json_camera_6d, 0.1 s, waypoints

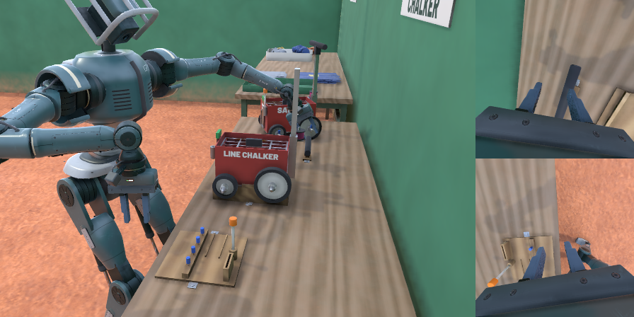R -250 145 997, 2 95 30, -100 1 3, 38. L 318 -111 1776, 50 84 24, -85 41 33, 50. Base. Camera 1459, 0 -92 -38
{"right": {"position": [-0.250, 0.145, 0.997], "rotation": [-0.022, 0.305, -0.952, -1.000, 0.010, 0.026], "gripper": 0.038}, "left": {"position": [0.318, -0.111, 1.776], "rotation": [-0.178, 0.365, -0.914, -0.850, 0.410, 0.330], "gripper": 0.050}, "base": [0.000, 0.000, 0.000]}

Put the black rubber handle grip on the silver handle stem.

{"right": {"position": [-0.249, 0.146, 0.997], "rotation": [-0.030, 0.307, -0.951, -0.999, 0.011, 0.035], "gripper": 0.038}, "left": {"position": [0.320, -0.099, 1.807], "rotation": [-0.178, 0.366, -0.913, -0.850, 0.411, 0.331], "gripper": 0.050}, "base": [0.000, 0.000, 0.000]}
